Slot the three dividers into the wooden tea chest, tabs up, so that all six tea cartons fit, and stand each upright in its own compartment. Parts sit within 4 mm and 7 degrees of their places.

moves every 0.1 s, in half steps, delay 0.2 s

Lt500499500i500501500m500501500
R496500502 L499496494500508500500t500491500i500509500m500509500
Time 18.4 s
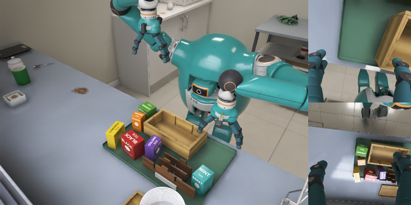C536 R495593466500600501587500450126t500425646i512574647m488574647e461560528 L556647403499600500414499551126t500575645i512426647m488426647e629598387

R491500506 L499490487500518500500t500488500i500512500m500512500
R482500515 L497482473500538500500t500489500i500511500m500511500
R472500522 L495470455500562500500t500492500i500511500m500511500
R465500529 L493462441500580500500t500493500i500511500m500511500
R460502533 L492456435500590500500t500494500i500511500m500511500
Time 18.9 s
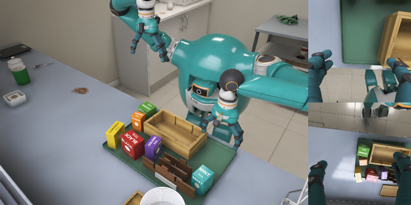C536 R492593468500600500587500450126t500425646i512574647m488574647e460561529 L556644399499600500427499569107t500563646i512438647m488438647e629598387

R457502533 L491456433498596499500t500494500i500511500m500511500
R457500533 L492454431498598499500t500494500i500511500m500511500e478488499
R461500531 L493456437500594500500t500493500i500511500m500511500e482468505
R463500528 L493460441500586500500t500492500i500511500m500511500e486452510
R471500524 L496468453498566499500t500491500i500512500m500512500e489454509
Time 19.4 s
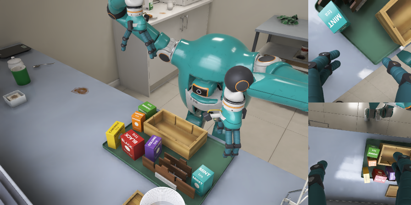C536 R481594477500600500587500450126t500425646i512574647m488574647e455567538 L553632381500600501505499600081t500554646i512455647m488455647e625597386

R481498516 L498478469497544500500t500491500i500512500m500512500e493472507
R490500507 L497490483500524500500t500491500i500512500m500512500e496490502
L500498493500510500500t500491500i500513500m500513500
Lt500489500i500507500m500507500
Lt500488500i500506500m500506500
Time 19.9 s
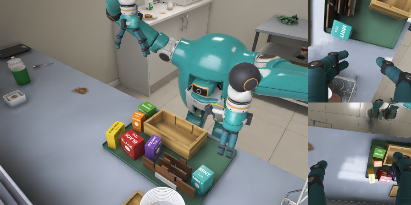C536 R475594482500600500587500450126t500425646i512574647m488574647e452571543 L552625372500600501549499587052t500541646i512472647m488472647e622589388

Lt500487500i500504500m500504500
Lt500493499i500502499m500502499
Lt500488496i500511497m500511497 B501498498
Lt500496499i500503499m500503499 B502492491
L497500500t500488496i500509497m500509497 B503484483
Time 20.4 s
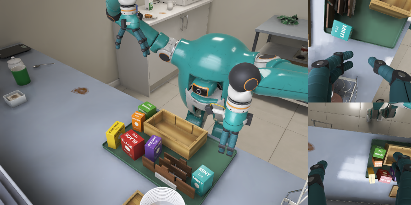C536 R475594482500600500587500450126t500425646i512574647m488574647e452571543 L552625372500600500549500587028t500525646i512480647m488480647e622589388

Lt500500501i500496501m500496501 B505476475
Lt500501502 B506471470
Li500494502m500494502 B507469467
B507469467
B506472470
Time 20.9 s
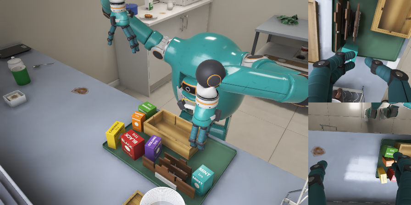C536 R462594494500600500582500443126t500425646i512574647m488574647e446571555 L529625378500600500556500583020t500519645i512482646m488482646e604589389

B505476475
B504483481
B502490489
hold
hold
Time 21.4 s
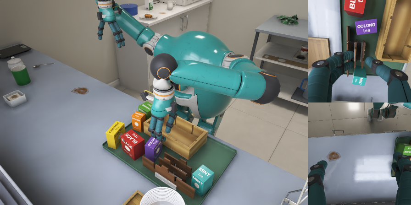C536 R448594510500600500576500435126t500425646i512574647m488574647e437571573 L504625388500600500564500577022t500520646i512481646m488481646e577589391

hold
hold
hold
hold
hold
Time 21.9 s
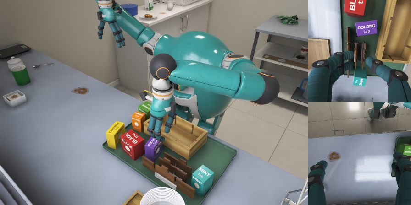C536 R448594510500600500576500435126t500425646i512574647m488574647e437571574 L504625387500600500564500577022t500520646i512481646m488481646e576589391

hold
L502518484
L501540467
L503562451
L504572442
L504564446499502502500
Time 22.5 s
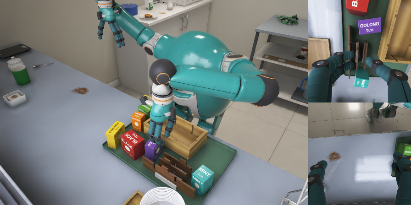C536 R448594510500600500576500435126t500425646i512574647m488574647e437571574 L504630384500600500564500577023t500520646i512481646m488481646e576591391

L501546461
L501524481
L502508494
hold
L500500500
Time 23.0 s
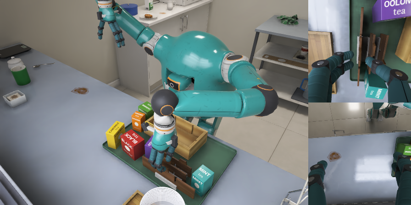C536 R448594510500600500576500435126t500425646i512574647m488574647e437571574 L505644372500600500565500576023t500520646i512481646m488481646e577598389

L499504502t500495500i500504500m500504500
L499522502t500494500
L499540502t500494500i500505500m500505500
L500538500t500494500i500505500m500505500
L500524500t500494500i500505500m500505500
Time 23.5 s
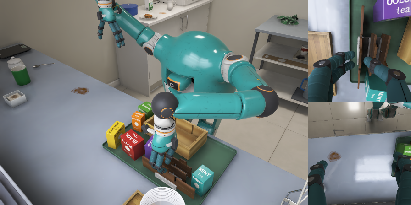C536 R448594510500600500576500435126t500425646i512574647m488574647e437571574 L504647372499600500565501576015t500516646i512484646m488484646e577599389

L502512501t500494500i500505500m500505500
Lt500494500i500505500m500505500
L502498501t500495500i500505500m500505500
Lt500494497i500504498m500504498
Lt500482490i500513494m500513494
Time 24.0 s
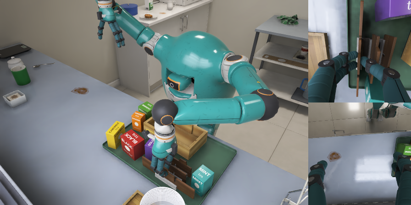C536 R448594510500600500576500435126t500425646i512574647m488574647e437571574 L505652373499600500565501576002t500509646i512489647m488489647e578601388

L500496500t500472481i500522488m500522488
L500478500t500469478i500524486m500525486
L500452500t500470479i500525486
L500424500t500471480
L499408502500498500500
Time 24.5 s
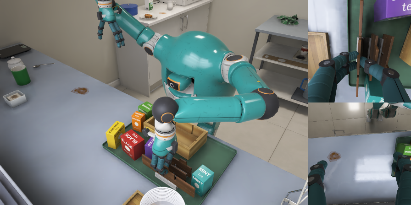C536 R448594510500600500576500435126t500425646i512574647m488574647e437571574 L505648373499600500565501576000t500506645i512491646m488491646e578601388

L499412504500492500500e489454512
L501430508500482500500e490460510
L504460515500470497500
L504486522500460497500
L506498529498446499500
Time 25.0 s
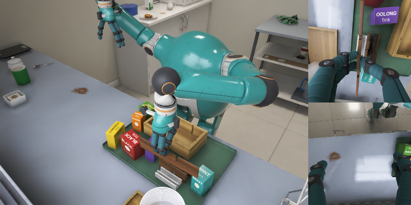C536 R448594510500600500576500435126t500425646i512574647m488574647e437571574 L505627374499600499557501582000t500506645i512491646m488491646e576591391

L509500536500432500500
L509500543500422500500
L510500549500412497500
L511500550498406496500
L511500550497404498500e514484505
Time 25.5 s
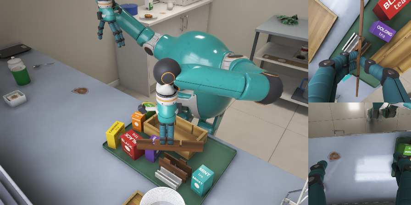C536 R448594510500600500576500435126t500425646i512574647m488574647e437571574 L507627384501600499500501600000t500506645i512491646m488491646e578589391

L511500550498404499500e510478507
L511500550498404499500e510480507
L511500550497404498500e508484506
L511496550497404498500e507480507
L510500551497404498500
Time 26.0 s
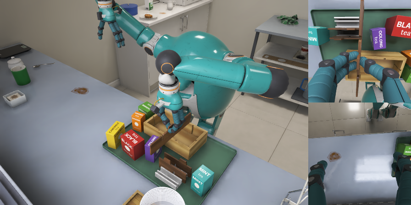C536 R448594510500600500576500435126t500425646i512574647m488574647e437571574 L511627398504600499421504562000t500506645i512491646m488491646e582584393

L510500551497406498500
L511500550497408498500
L511500547497410498500
L510500541497420498500e502476511
L509500536497432498500
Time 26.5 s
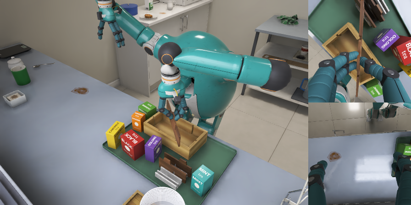C536 R448594510500600500576500435126t500425646i512574647m488574647e437571574 L514627411506600500403506478000t500506645i512491646m488491646e583579394

L506510529498444499500
L505524521498458499500
L502532514498472499500
L501536508500484500500
L502524504500492500500
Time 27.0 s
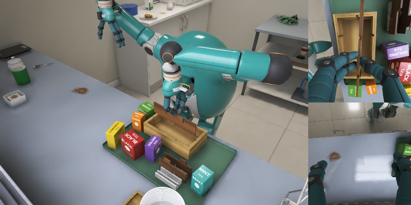C536 R448594510500600500576500435126t500425646i512574647m488574647e437571574 L516630420507600501428506431000t500506645i512491646m488491646e583576396

hold
hold
L498508499495500504500
L498514499490500507500t500472482m500526486
L500512500491500506500
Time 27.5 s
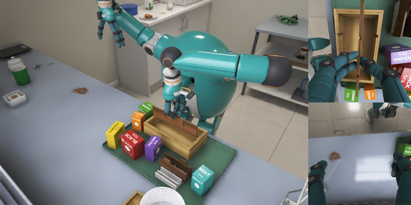C536 R448594510500600500576500435126t500425646i512574647m488574647e437571574 L516634420507600501432505427000t500506645i512491646m488491646e583577395

L502508501494500501500
L500504503500502500500
L502504504502504501500
L503506502502504501500
L503508502503502502500
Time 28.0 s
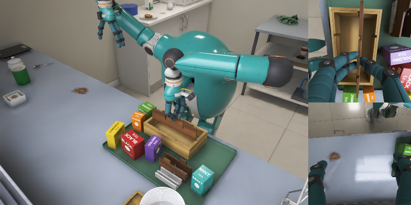C536 R448594510500600500576500435126t500425646i512574647m488574647e437571574 L516637420504600496431500427000t500506645i512491646m488491646e584577395

L502508501
L500508500502498501500
L500506500500494500500
L502506501500494500500
L502506501500496500500
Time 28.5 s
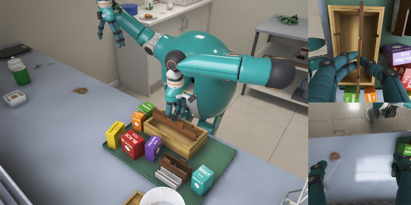C536 R448593510500600500576500435126t500425646i512574647m488574647e437571574 L517638421502600498431500427000t500506645i512491646m488491646e586579395

L502508501500496500500
hold
hold
L500508500
hold
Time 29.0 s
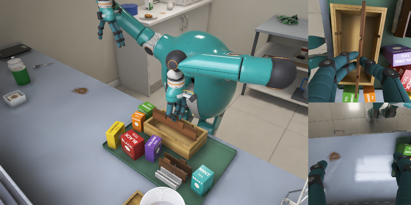C536 R448594510500600500576500435126t500425646i512574647m488574647e437571574 L517638421501600498433499425000t500506645i512491646m488491646e586579395

L500506500
L500498500
L498490499501500498500
L496482495500502497500
L495480494497504493500
L495488497
hold
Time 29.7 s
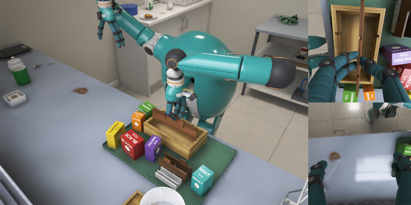C536 R448594510500600500576500435126t500425646i512574647m488574647e437571574 L517636421502600498433500426000t500506645i512491646m488491646e586578395

hold
hold
hold
L498506496509498494500
L497512493515498489500
L498514496511500491500
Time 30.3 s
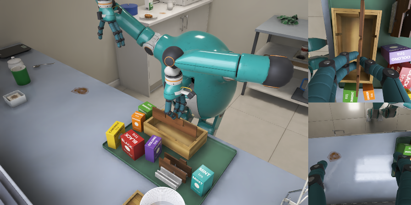C536 R448593510500600500576500435126t500425646i512574647m488574647e437571574 L516635420504600497432501427000t500506645i512491646m488491646e584577395

L500508500e493496503
L502504504500502500500e500494503
L504502505499504502500
L503506502502504501500
L502508501503502502500
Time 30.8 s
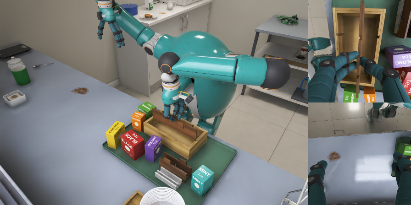C536 R448593510500600500576500435126t500425646i512574647m488574647e437571574 L516637420510599505432510427000t500506645i512491646m488491646e582578395

L500508500503498502500
L500506500
L502504501502496501500
L503502502502494501500
L503502502
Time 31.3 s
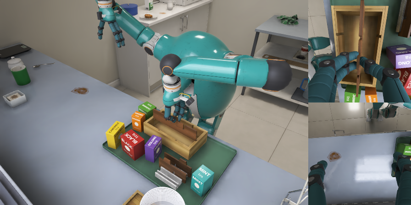C536 R448594510500600500576500435126t500425646i512574647m488574647e437571574 L517639420508599506432510428000t500506645i512491646m488491646e583580394

L502504501502498501500
hold
L500502500500498500500i500525486m500526485
hold
hold
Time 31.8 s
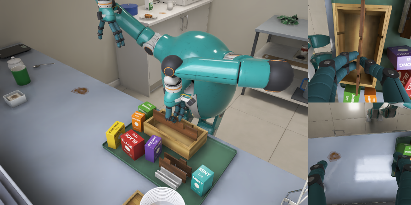C536 R448594510500600500576500435126t500425646i512574647m488574647e437571574 L517640421507599508434511426000t500506645i512491646m488491646e585580394

L501506498500502503500
L502514497500504503500
L502526497
L503538495
L506544495
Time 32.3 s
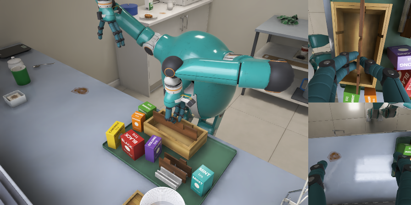C536 R448594510500600500576500435126t500425646i512574647m488574647e437571574 L517641421506600508433510426000t500506645i512491646m488491646e585581394

L506552495t500471480i500525487m500525487
L506546495
L505534496501500498500
hold
Lt500474483
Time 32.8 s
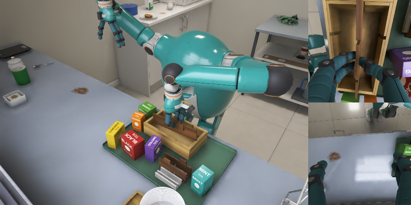C536 R448594510500600500576500435126t500425646i512574647m488574647e437571574 L517647421505600508433509426000t500504643i512489646m488489646e585583393

L506526499
hold
L506524499
L504518498501500498500
L504510498503502500500
L501500498503502500500
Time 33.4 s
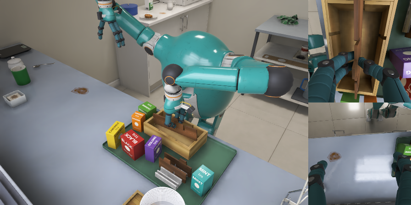C536 R448594510500600500576500435126t500425646i512574647m488574647e437571574 L517647421505600508433510426000t500503642i512489646m488489646e585584393

L501490498503500500500
L500484497503500502500
L498482499503502502500
hold
L497498500500500500500
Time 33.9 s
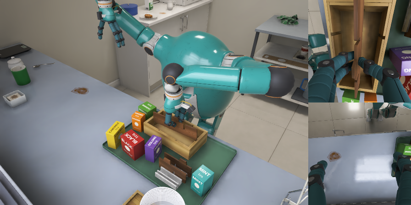C536 R448593510500600500576500435126t500425646i512574647m488574647e437571574 L517645420505599511432512427000t500504643i512489647m488488647e586584393

hold
L500500500
hold
L501500498504498501500
L501498496512498501500
L501498496514498500500
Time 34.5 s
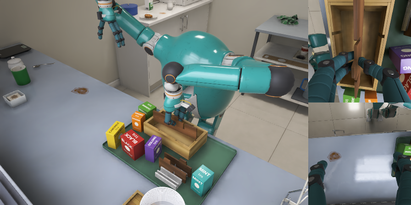C536 R448593510500600500576500435126t500425646i512574647m488574647e437571574 L517644421505599511432512428000t500504643i512489647m488488647e586583393

L500500497512498501500
L500500500507500500500
hold
hold
hold
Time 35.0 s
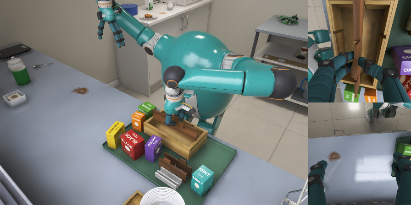C536 R448593510500600500576500435126t500425646i512574647m488574647e437571574 L517644420504598521433518428000t500504643i512489647m488488647e587585392

L500502500502500501500
L500504497
L501506498503500500500
L500508500502500501500
L500508500503500502500
L501508498
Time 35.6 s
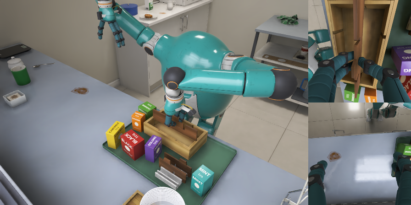C536 R448593510500600500576500435126t500425646i512574647m488574647e437571574 L517644420504597522433519429000t500504643i512489647m488488647e588586392

L501508498502500501500
L501510498500500503500e506496502
L501512498
L500510500
L500512500
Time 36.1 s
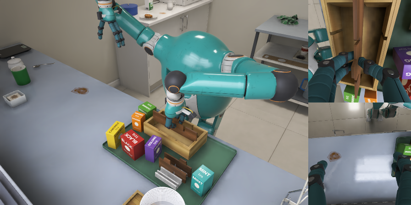C536 R448593510500600500576500435126t500425646i512574647m488574647e437571574 L517647420502597524432519429000t500504643i512489647m488488647e589586392

L500512500
L500512500
L500510500
L500510500
L500512500
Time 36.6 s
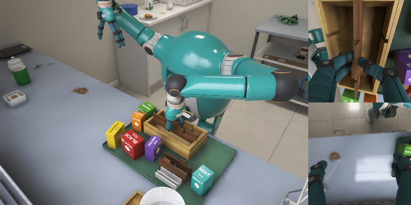C536 R448594510500600500576500435126t500425646i512574647m488574647e437571574 L517650420502597524432519429000t500503643i512489647m488488647e589587392

L500512500
L500510500
L500510500
L500512500
L500512500
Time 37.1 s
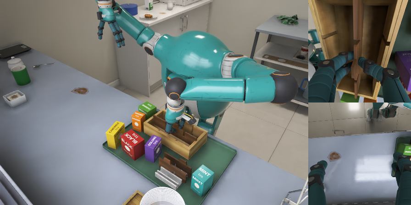C536 R448594510500600500576500435126t500425646i512574647m488574647e437571574 L517653420502597524432519429000t500503643i512489647m488488647e589588391

L500510500
L500508500
hold
hold
L502500501498500499500t500480488i500521490m500521490
